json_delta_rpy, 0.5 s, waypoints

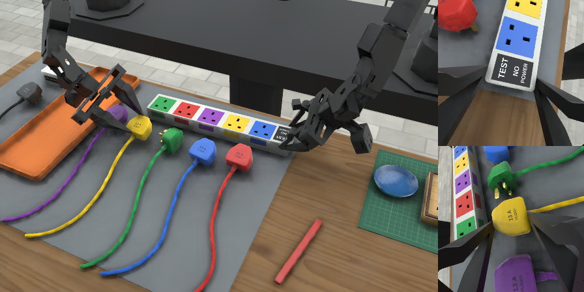R 472 -110 811, -13 68 -72, 97 -4 -22, 46. L 366 210 793, 2 -59 -81, -100 -3 -1, 60. Camera 997 360 1384, -64 -32 -70, -43 90 -2

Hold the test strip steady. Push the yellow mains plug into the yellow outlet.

{"right": {"position": {"x": -25.4, "y": 52.4, "z": 49.0}, "rotation": {"roll": -0.7, "pitch": -8.1, "yaw": 1.9}, "grip": 0.55}, "left": {"position": {"x": 0.0, "y": 0.0, "z": 0.1}, "grip": 0.75}}
